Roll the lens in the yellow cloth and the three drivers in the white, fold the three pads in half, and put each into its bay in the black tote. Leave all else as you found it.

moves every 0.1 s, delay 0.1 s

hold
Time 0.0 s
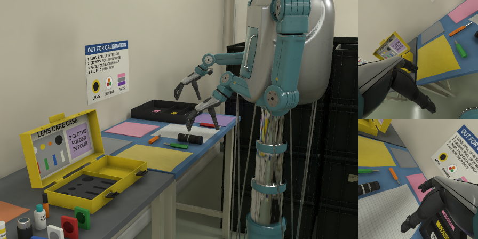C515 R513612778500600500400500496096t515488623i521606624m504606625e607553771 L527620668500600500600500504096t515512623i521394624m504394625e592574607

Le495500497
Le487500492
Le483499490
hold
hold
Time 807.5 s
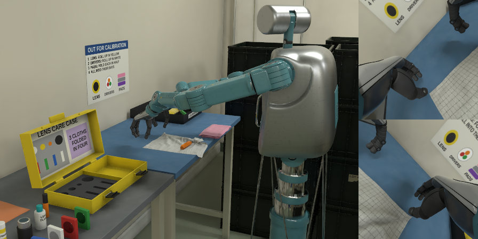C515 R477645767494600502405493529033t515523624i521571625m504571625e575590769 L458645722494600503587507451033t515477624i521429625m504429625e522585649

R506496497i500501500m500501500 L506495498500501501500i500499500m500499500e496496489
R507494497t500498500i500502500m500502500 L507494497500501501500t500502500i500498500m500498500
R509493496500500501500 L509494497
R510494496t501498500e508501513 L510494496501501500500t501502500
R511495496 L511494496501501501500
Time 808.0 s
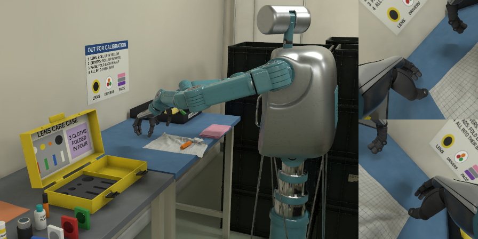C515 R481642765492600503405491529038t515521624i521574625m504574625e579592774 L462643720493600504586509450038t515479624i521427625m504426625e520584643

R510494495500500501500i500501500m500501500 L511494496500501501500i500499500m500499500
R511496494 L511496496500501501500
R512497495500500501500 L512497496
R513498495 L513498495501501500500
R514499494500500501500 L514499495501502501500
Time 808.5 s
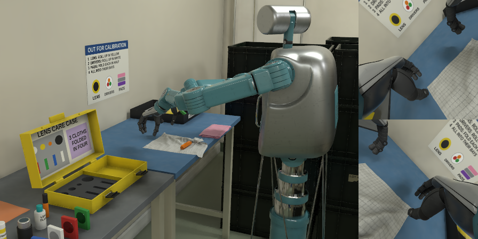C515 R487640763490599503405489529040t515520624i521574625m504575625e584593780 L468640718491599505585511449040t515480624i521426625m504425625e519584636

R516499494 L515500495
R518500492501499501500 L516500495500501501500
R520500492501499502500 L518499495
R521500491 L519500494501501500500e500500487
R522500490500499501500 L520500494501502501500
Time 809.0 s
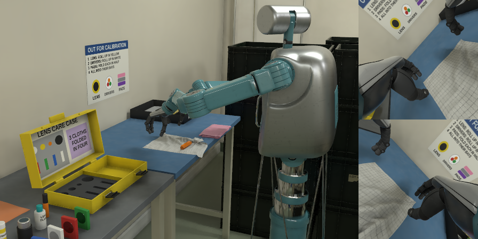C515 R497640759487599504405486528040t515520624i521575625m504575625e590597784 L477640715489599507584513447040t515480624i521426625m504425625e519586629

R522500490500499502500 L520499494
R523500491e514503509 L521500494500501500500
R522500491501499501500e512502508 L520500494501501501500
R522500491501499502500e512504507 L519500494501501501500
R521500491 L519500494500501500500
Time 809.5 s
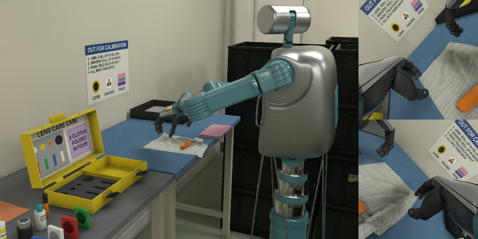C515 R508639754483598505405483527040t515520624i521575625m504575625e598599789 L487639712487599509582516445040t515480624i521426625m504425625e520587622

R520500492500500501500 L518500495500502500500
R518500492500499501500 L517500496
R516500492500499501500 L515500496500501501500
R514500494 L512500496
R512500496501500501500 L510500497
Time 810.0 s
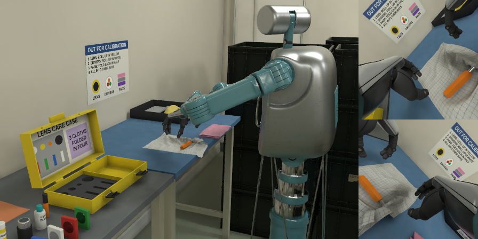C515 R518639749481598505406480526040t515520624i521575625m504575625e604602791 L496639709486599509581517444040t515480624i521426625m504425625e521589618

R509500496 L508501498501500500500
hold
L501500500
hold
R500500500
R500500499t500501500i500498500m500498500 L501500500500501500500t500499500i500502500m500502500
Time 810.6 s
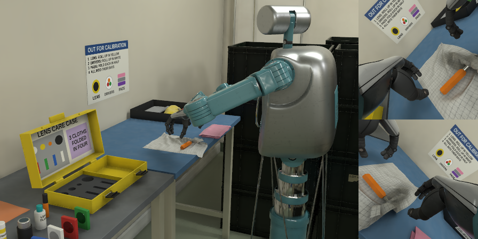C515 R521639748480598506406479526040t515520624i521575625m504575625e606603792 L499639709486598510581518444040t515480624i521426625m504425625e522590616

R501501495499499499500t500504500m500499500 L503501498501502499500t500496500
R501502491t500502500m500498500 L506503496502503497500t500498500m500502500
R501502487499499498500t500503500i500498500 L507504495502504496500t500498500e501497489
R502502485499499498500t500508499i499494499m500497500 L508505494503505496500t500493499i500505499m500503499e502496487
R502503484498499498500t500503500i500496500m500496500 L510505493503505496500t500497500i500504500m500503500
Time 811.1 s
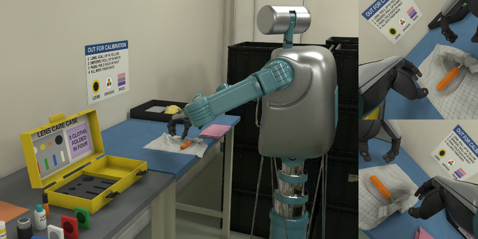C515 R522640744482598504405481525035t516523624i521572625m504572625e605604790 L502641707490599514578516440035t516478624i521428625m504428625e522589613

R502504482498499498500t500505499i500496499m500498499 L511506493503506496500t500495500m500502500
R502504482498499497500t500499500i500500501m500499500 L511507493503506495500t499501501i500499501
R502504482498499497500t500502500i500497500m500496500 L511507493504506494500t499498500i500504500m500505500
R502505483499499498500 L511507493504506495500t500498500
R502505484499499499500i500495500m500496500e493502493 L510507493503505495500t500496500i500505500m500505500
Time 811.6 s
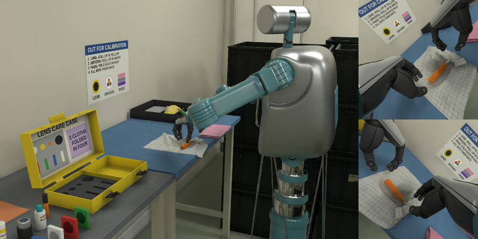C515 R523642734486599500404487523025t516527624i521567625m504568625e601606785 L508644704501598520573513433026t515473624i521433625m504432625e524589605

R501505485499498499500t499502500m500496500 L510507494502505495500t500498500i500501500m500501500
R501505486499498498500t500503500i500498500m500499500 L508507494502505496500t501491498i499505499m500502499
R501506486499499498500t501512497i500493498m500496499 L507507495502504496500t500497500i500503500m500503500
R502507486499499498500t500502500i500498500m500497500 L506507496502503497500t500496499i500503499m500502499
R502508487499498499500m499500500 L505507497502502498500t499503501i500500501m500501501
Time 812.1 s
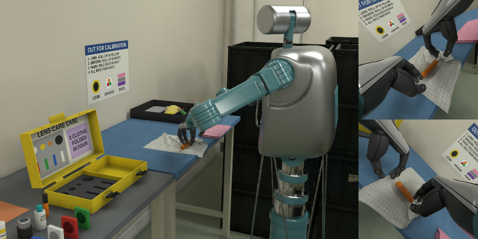C515 R524645726489599498403490521012t516535623i521560624m504563625e598608781 L513648701510597524568511427014t516467624i521438625m504437625e526589600

R501508489499498499500t500502500i500497500m500499500 L503507498501502498500t500499500i500501500m500501500
R500508492t499498501i500501500m500501500 L501507499500501499500t501493498i500505499m500502499
R500508494t500503499i500497499m500498500 L500506500t500499500i500501500m500501500
R501508497t499498501i500502501m500499501 L500507500t500496499i500503499m500502500
R501508499t500502500i500499500m500499500 L500507500t499503501i500498501m500499501
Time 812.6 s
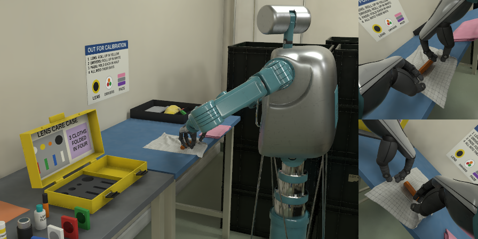C515 R524650721491600497402491519011t515535623i521559625m504562625e597610777 L514651700513596525566510426009t516464623i521441625m504439625e527590599

R500509500t500507498i500495498m500499499 L500507500t499504501i500498500m500500501
R500509500t500499501i500501500m500499500 L500507500i500497501m500499500
R500509500 L500506500
R500508500 L500505500
R500506500 L500504500
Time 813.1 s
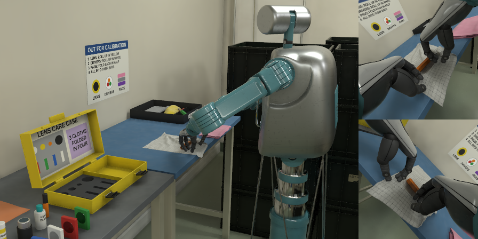C515 R524654721491600497402491519011t515534624i521560625m504560625e599612776 L514655700513596525566510426014t515468624i521438625m504438625e528592599

R500504500 L500503500
hold
L500501500
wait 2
R500500503
R502500506500500499500
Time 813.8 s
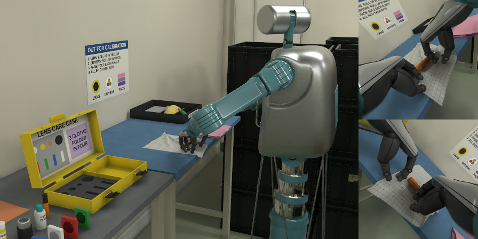C515 R525656721491600497402491519012t515533625i521560625m504560625e599613776 L514656700512596525566510426014t515468624i521438625m504438625e528593600

R503500508 Lt501500501
R503500508501500499500
R504500509
R504500510502500499500e502495509
R504501511502500499500
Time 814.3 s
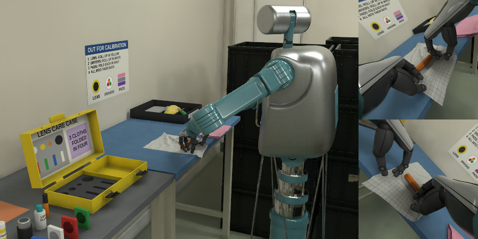C515 R526656726492600498402493519012t515533625i521560625m504560625e601612779 L514656700512596525566510426014t515467625i521438625m504438625e528593600

R504500511502500499500
R505500510
R504500510501500499500
R504501510 Lt500501500
R504500509502501499500
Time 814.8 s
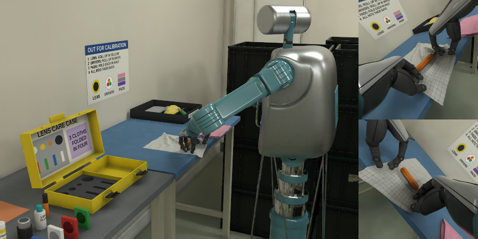C515 R529656732494600501402494519012t515533625i521560625m504560625e603610783 L514656700512596525566510426014t515467625i521438625m504438625e528593600

R505500508 Lt500501499
R505500508502500499500
R505501509502501498500
R505500509
R505500508501501499500 Lt500498500i500502499
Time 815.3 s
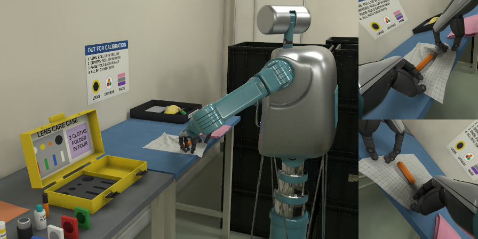C515 R531656736496600504402495520012t515533625i521560625m504560625e605609785 L514656700512596525566510426014t515468624i521438625m504438625e528593600

R506500507502501499500 Lt501494499i500505499m500502500
R506500507 Lt501493499i500505499
R505501508501501499500 Lt500496499i500503499
R505501508501501499500 Lt499504501i500496501m500499500
R505500507501501499500
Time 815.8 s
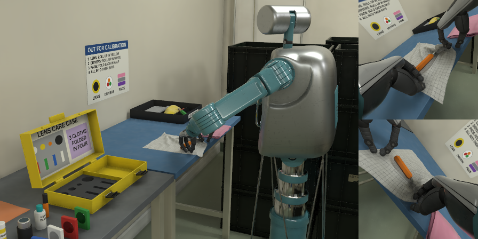C515 R535656741497600507403496522012t515533625i521560625m504560625e608608788 L514656700512596525566511426006t516462623i521443624m504440625e528593600

R505499508501501499500
R506500509501501499500 Lm500499501
R506500509501501499500e504495506 Lt500503501
R506500508501501499500e504495506
R506500509501501500500e505496506 Lt500503501
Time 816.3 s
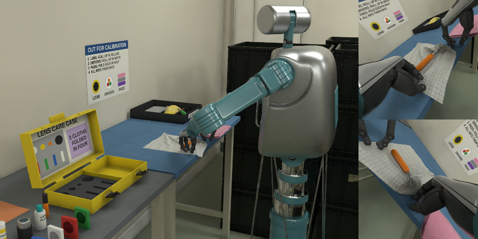C515 R538656745499600508403497524012t515533625i521560625m504560625e611607790 L514656700512596525566511426013t515466624i521439625m504439625e528593600

R506501509501501500500 Lt500503501
R505500509501501499500
R505500508501501499500 Lt500504501
R505500507
R504500506
